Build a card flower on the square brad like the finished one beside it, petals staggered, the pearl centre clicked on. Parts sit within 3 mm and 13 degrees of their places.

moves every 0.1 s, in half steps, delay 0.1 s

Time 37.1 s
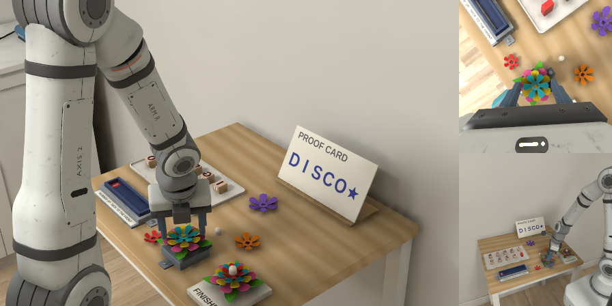C530 R469691501496596529599500513063e447556440

hold
hold
R500492500
R497482502500498500488
R484472513497488499500
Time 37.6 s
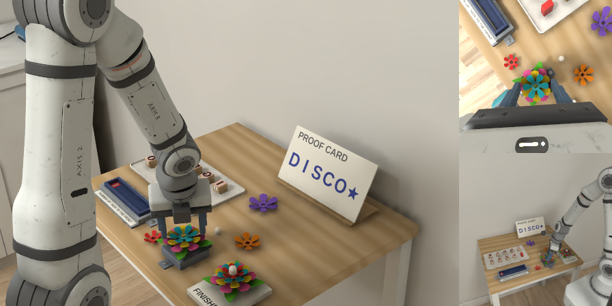C530 R469690502496596529599500513063e447556439

R467472526496478498500
R450490540494468499500
R439510546494462499500
R441528548494462499500
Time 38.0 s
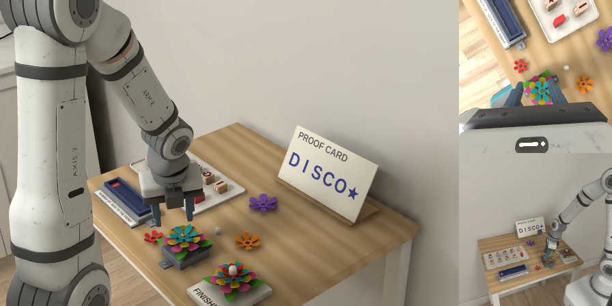C530 R463686506493596526596500527051e444555439

R448532541494466499500
R465528527496476498500
R479520516499484498500
R492510505
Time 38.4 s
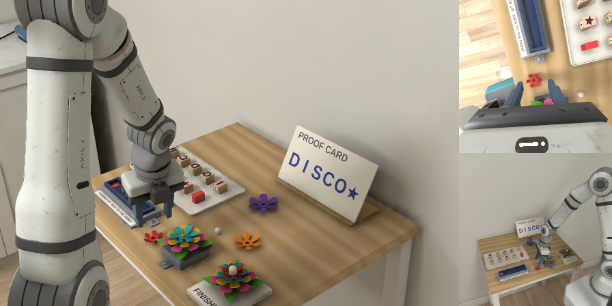C530 R453692515489597520587500548051e444559450

R497504502
R500500500
hold
hold
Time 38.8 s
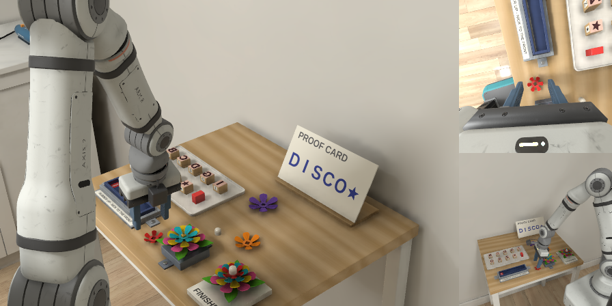C530 R452693515489597520586499551051e444559452

hold
R499518498498498501500
R500536496
R500540496
R501530497500500500491
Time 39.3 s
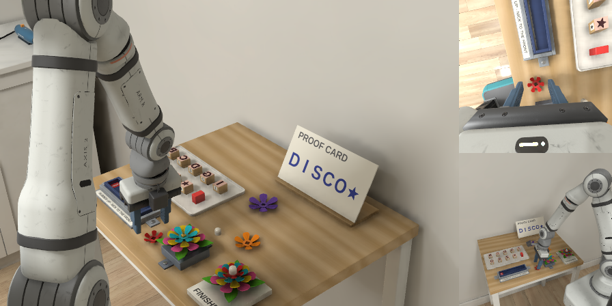C530 R451697515488597519585500552051e445561455

R500520500
R500512500
hold
R500500500
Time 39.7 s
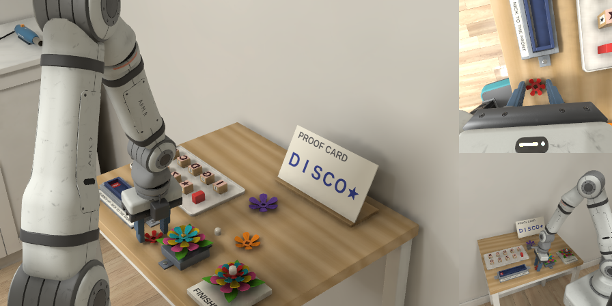C530 R452702515488597519585500552042e446563460

hold
hold
hold
hold
R500500500500500500497
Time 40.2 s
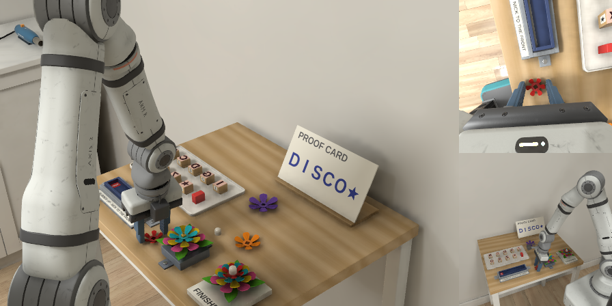C530 R452702515488597519585500552042e446563460

hold
hold
hold
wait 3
R500492500
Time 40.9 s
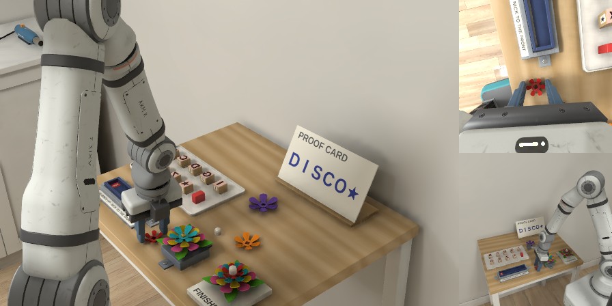C530 R452702515488597519585500552040e446563460

R500486500
R500478500501510502500
R499474498501520502500
R499468498500530500500
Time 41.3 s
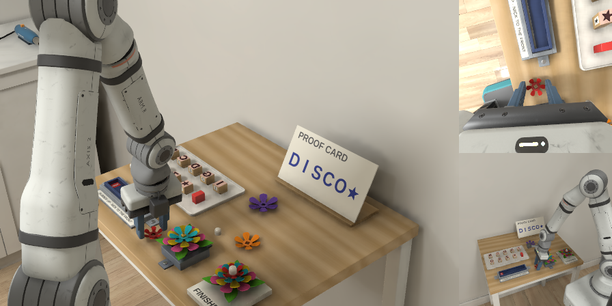C530 R452699515488597520588501548040e446562457

R500464500500538500500
R500464500500540500500
R502464499500540500500
R503464498500542500500
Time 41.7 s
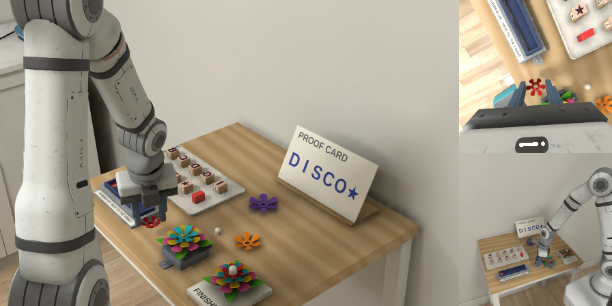C530 R452692515494597522597501524040e443559450

R503464498500542500500
R503464498500542500500
R503466498500540500500
R505466497500540500500
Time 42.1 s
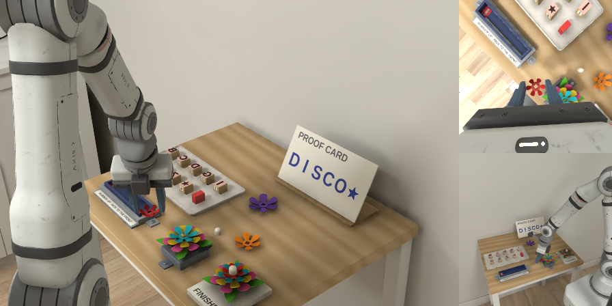C530 R452684514501597523600500494040e440556442

R507466496500542500500
R508466495500542500500
R512466492500542500500
R516470487498542501500
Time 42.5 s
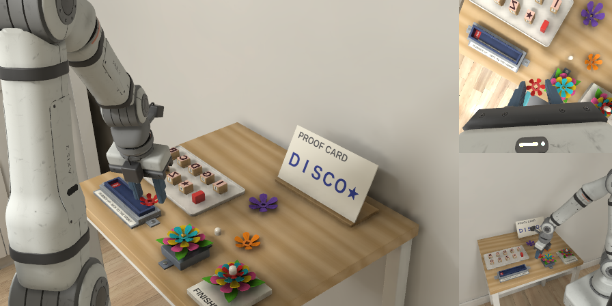C530 R454677513508597521594500465040e438554436

R519476485498540501500
R522486483500540500500
R526496481500540500500
R527506480500542500500
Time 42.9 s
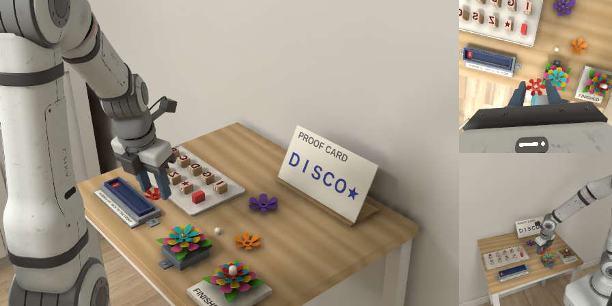C530 R458673510513597518580500440040e437553431

R527514483500542500500
R524520482500540500500
R522522483500540500500
R521524484500540500500
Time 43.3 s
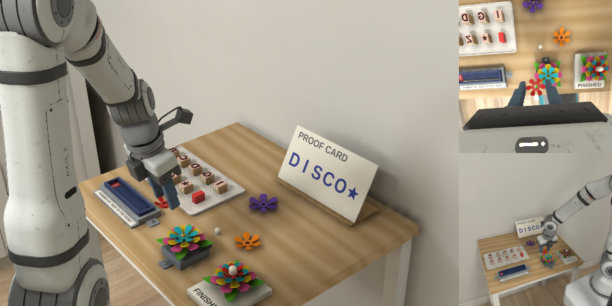C530 R463676506518597513559500419040e438554432

R521524484500540500500
R521524484500542500500
R521522484500540500500
R518520488500536500500
